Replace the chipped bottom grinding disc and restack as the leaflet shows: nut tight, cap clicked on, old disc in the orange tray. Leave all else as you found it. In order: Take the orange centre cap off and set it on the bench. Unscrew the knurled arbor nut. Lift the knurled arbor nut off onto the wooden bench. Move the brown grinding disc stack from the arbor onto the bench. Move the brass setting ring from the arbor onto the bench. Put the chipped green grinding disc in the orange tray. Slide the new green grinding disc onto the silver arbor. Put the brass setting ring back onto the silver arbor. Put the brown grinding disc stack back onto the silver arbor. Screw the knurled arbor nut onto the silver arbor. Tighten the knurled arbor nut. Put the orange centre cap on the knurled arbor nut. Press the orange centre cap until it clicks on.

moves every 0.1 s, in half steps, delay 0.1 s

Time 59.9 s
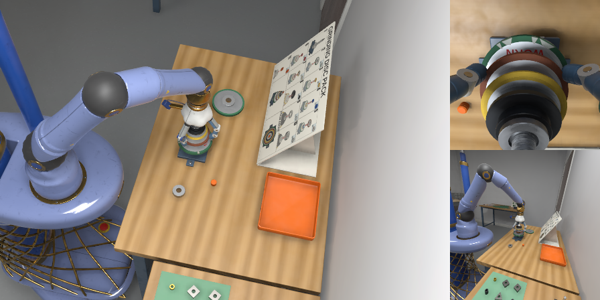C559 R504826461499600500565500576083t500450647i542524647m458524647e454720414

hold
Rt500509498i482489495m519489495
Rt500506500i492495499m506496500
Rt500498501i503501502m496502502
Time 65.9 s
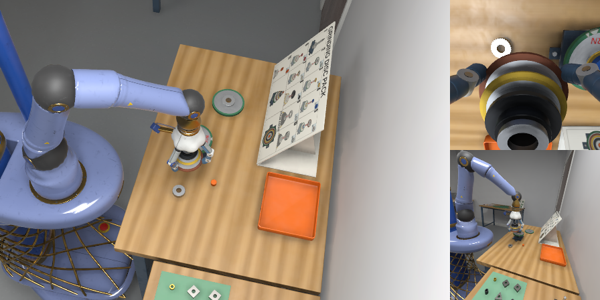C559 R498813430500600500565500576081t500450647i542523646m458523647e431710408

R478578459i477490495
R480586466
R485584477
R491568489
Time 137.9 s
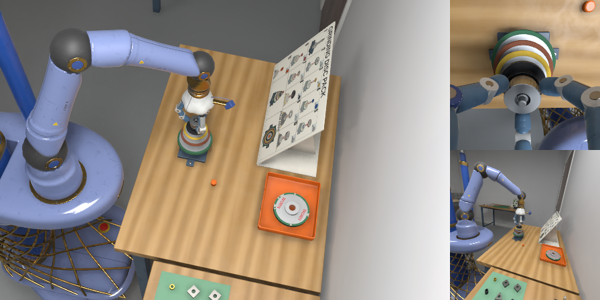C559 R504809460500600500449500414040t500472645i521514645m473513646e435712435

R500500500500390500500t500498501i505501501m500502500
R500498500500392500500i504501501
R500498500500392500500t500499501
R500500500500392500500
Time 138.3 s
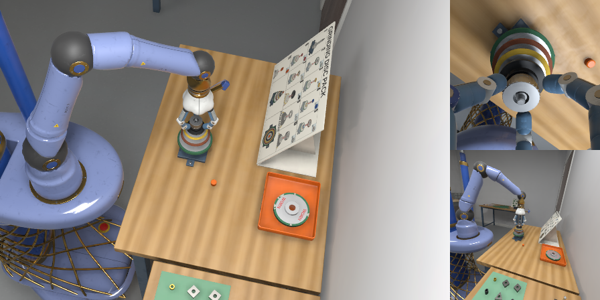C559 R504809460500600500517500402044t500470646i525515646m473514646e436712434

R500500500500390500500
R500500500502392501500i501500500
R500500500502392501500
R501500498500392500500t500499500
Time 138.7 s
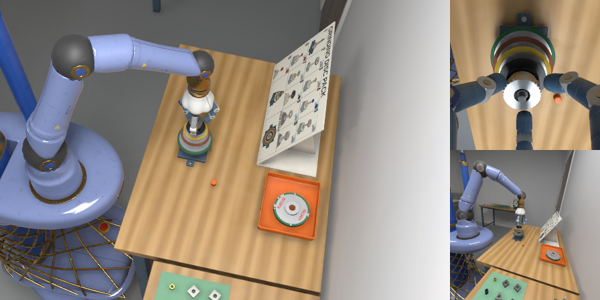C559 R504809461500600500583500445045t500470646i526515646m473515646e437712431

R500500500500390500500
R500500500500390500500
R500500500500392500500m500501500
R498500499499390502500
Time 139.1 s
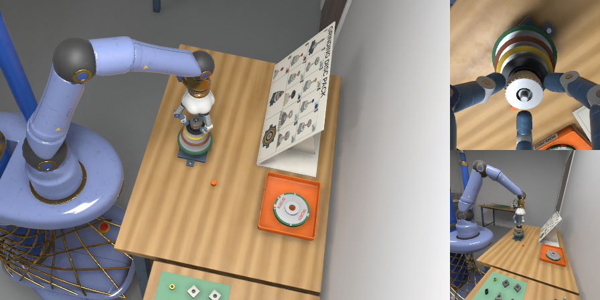C559 R504809461500600500598500522046t500469646i526515646m473515646e438712429

R500500500499392502500
R500500500500390500500
R500500500500390500500
R500500500500390500500
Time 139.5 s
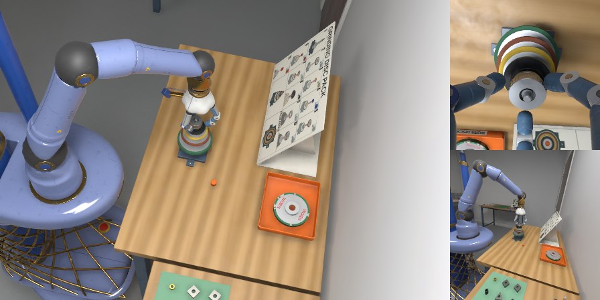C559 R504810461500600500551500586046t500469646i526515646m473516646e439712427

R500500500500392500500
R500500500502392501500
R500500500500392500500
R500500500500392500500
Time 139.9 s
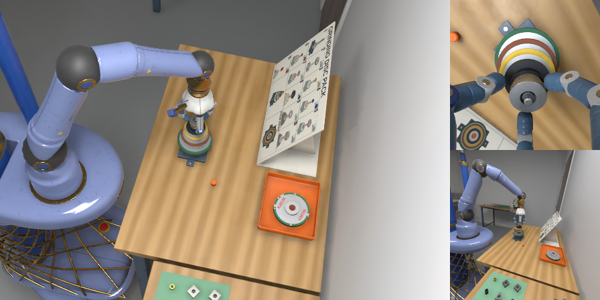C559 R504810461500600500464500593046t500469646i526515646m473516646e440713424

R498500499500390500500
R500500500500390500500
R500500500500392500500
R500500500500392500500
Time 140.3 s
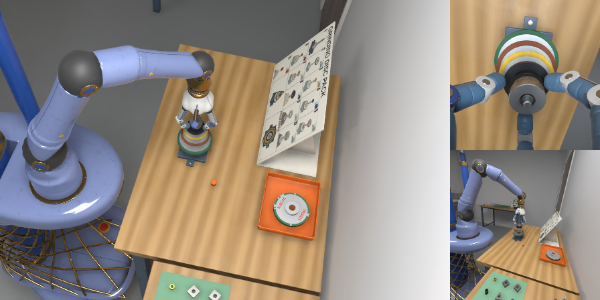C559 R504810461500600500407500537046t500469646i526515646m473516646e442713420

R498500499500392500500
R500500500500406500500
R500500500500426500500
R500500500502438501500e514508478
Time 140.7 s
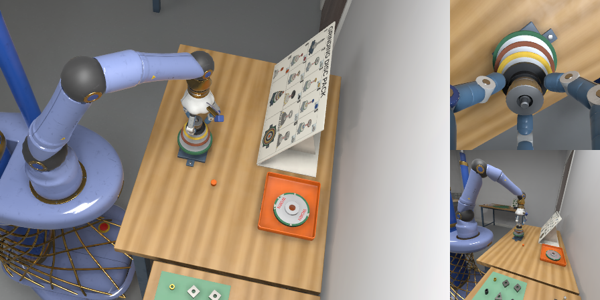C559 R504810460500600500404500473046t500469646i526515646m473516646e443714418

R497502500500442503500e538524438
R499502502499444502500e565550401
R503498500501444498500e577574388
R503496500501464498500e553560424
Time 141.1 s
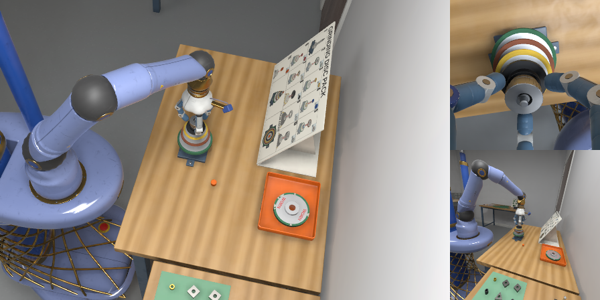C559 R504810461499600499426499433046t500469646i526515646m473516646e451720406

hold
hold
hold
R500500500502500501500
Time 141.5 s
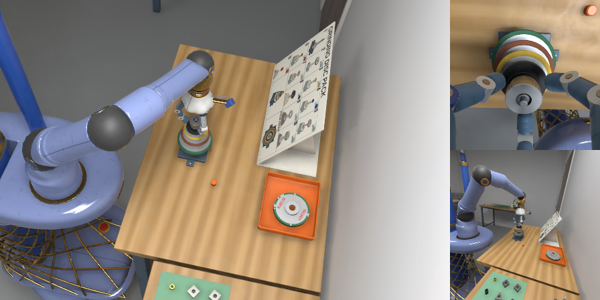C559 R504810460500600500437500422046t500469646i526515646m473516646e458727397

hold
Rt500504500i497498500m504498500
R500500500500502500500e505506496
R500500500500504500500t500504500e509510491
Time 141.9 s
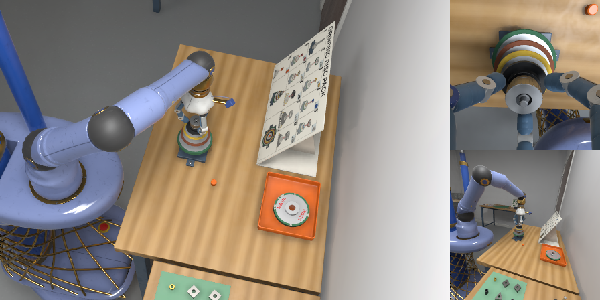C559 R504810460500600500437500422045t500470646i526515646m473515646e458727396

R500500500500506500500t500504500i497498500m503498500e509510491
R500500500500506500500t500504500i497498500m499500500e506506495
R500500500500506500500t500504500i497498500m499500500e501502498
R500500500500512500500t500499500i497498500e499498502
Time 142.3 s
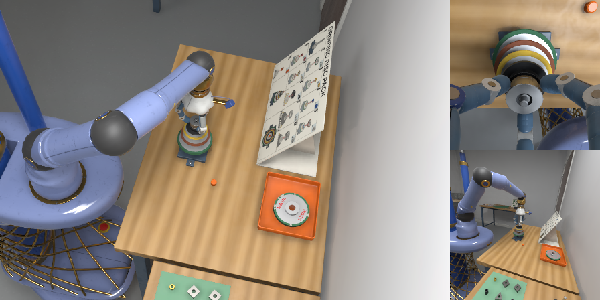C559 R504810461500600500434500425036t500475646i522513646m476514646e459729395

R500500500500520500500t500499500i497498500
R498500499500532500500t500501500i500501500m501500500
R498500499500550500500t500511496i488494495m513493495
R500500500500570500500t500518493i480489489m522487490
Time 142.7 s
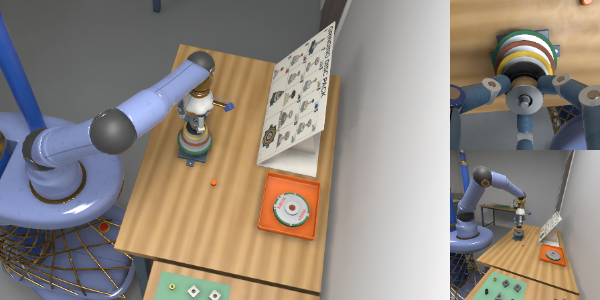C559 R504810460500600500424500435036t500475647i521511646m475514647e459728396

R500500500500590500500t500521491i476487486m524485487
R500498500498604499500t500523488i472485482m527482483e468466541
R500498500498608499500t500525486i469484478m530479479
R500498500500610500500t500527484i466482475m533477476
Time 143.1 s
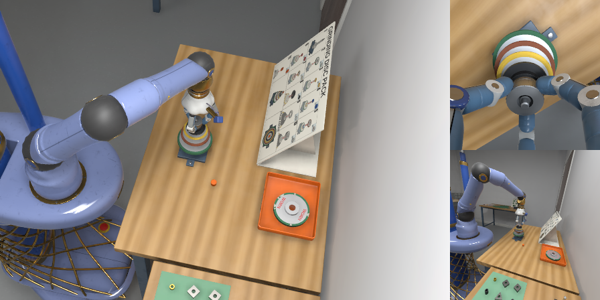C559 R504810460500600500400500493031t500478646i519510646m478515646e453722402

R502498501500610500500t500530482i462481470m536475472
R502496501500610500500t500531480i461480468m537473469
R502496501500610500500t500530481
R504498501500610500500i460481468m535472470
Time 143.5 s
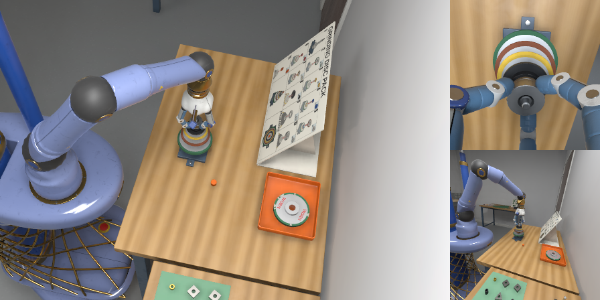C559 R504810460500600500427500568030t500479645i520509645m480516645e448717409

R504496501498610499500
R504496501498608499500
R507498500500608500500i459483468m535471470
R508496499500610500500
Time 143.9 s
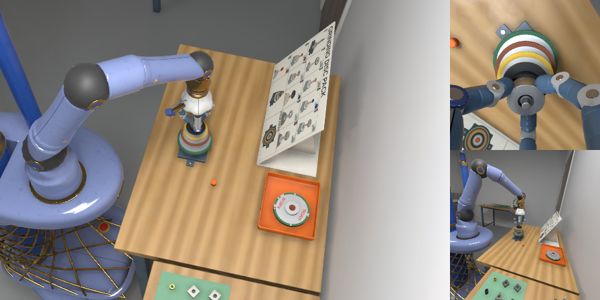C559 R503810461500600500498500600030t500479645i520509645m480516645e445715415

R507496498498610499500
R507498498498610499500
R508498496500610497500t500531481i458484468m533471471
R508496496498610499500
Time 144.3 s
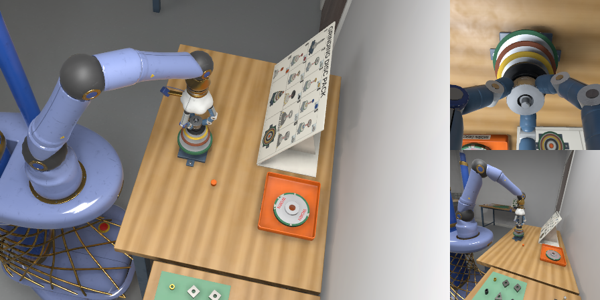C559 R503810461499600500578500562030t500478645i520509645m480515645e442713421

R508496493498610499500
R508498493500610500500
R506498492500610500500
R504496491498610499500t501533480i460485469
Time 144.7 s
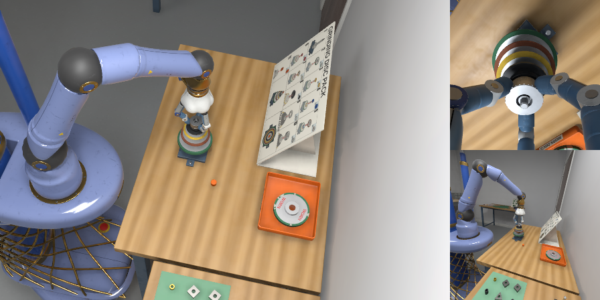C559 R504810462500600500600500496030t500478646i519509645m479514645e441713423

R504496491498610499500
R503498490498610499500
R501498491498610499500e496498505
R500498490498608499500
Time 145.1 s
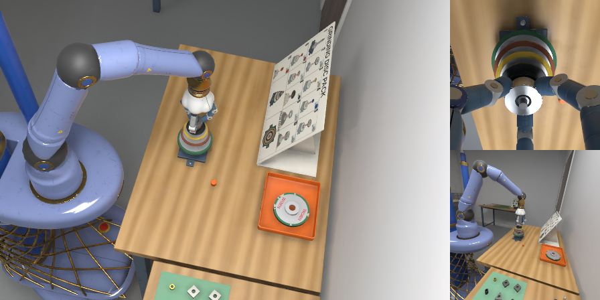C559 R504810462500600501565501424030t500477646i518509645m478513645e440713426

R499498492500608500500
R498498493499610502500i463484471m538475470
R498496493499612502500
R496496495497610500500
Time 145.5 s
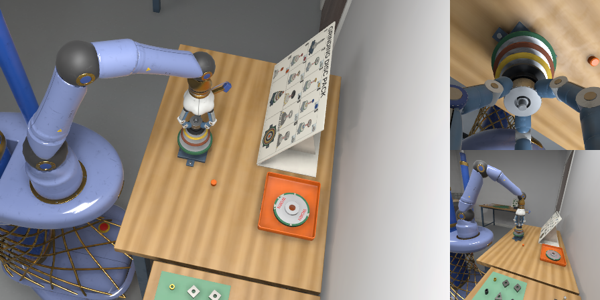C559 R505810461500600501490501401030t500477646i516511645m475511646e439712428

R495498496498610499500i465482471m540477469
R496498499498594499500
R497498500498566499500
R497498500499544502500e488500533
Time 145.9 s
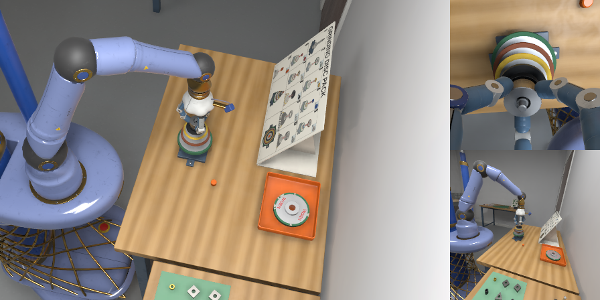C559 R505810460500600500419500441030t500478645i515511645m475512646e437712430

R497498500499532502500e480502552
R499496502498518499500t500532480i466480471m541477468
R499496502498506499500
hold
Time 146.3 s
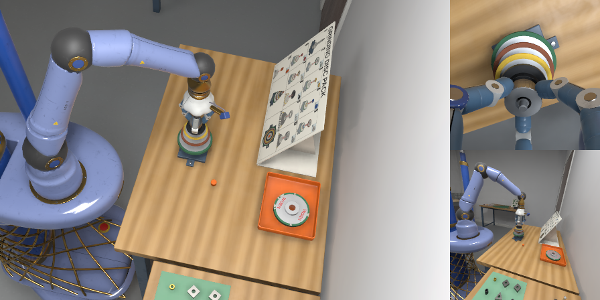C559 R504810460500600501409500458030t500478645i515511645m475512646e435712437

hold
R499496502500496500500t500522489i476486484m530483483
R499496502500492500500t500505498i493496497m508495497
R499498502498482499500t500499500i501500500m499500500
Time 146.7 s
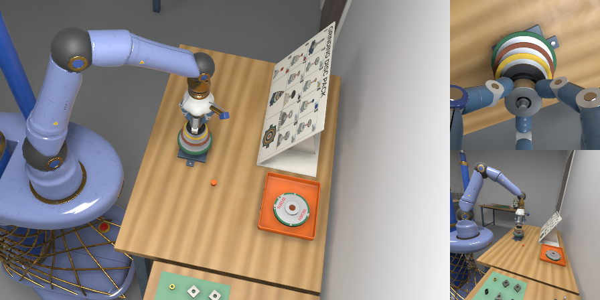C559 R504810460500600501409500458030t500478645i516511645m475512646e435712437

R499498502498468499500t500499500m499500500
R499498502500446500500t500499500i501500500m499501500
R500500500500426500500t500499499i501500499m499501500
R498500499500410500500t500495500i506503500m497503500
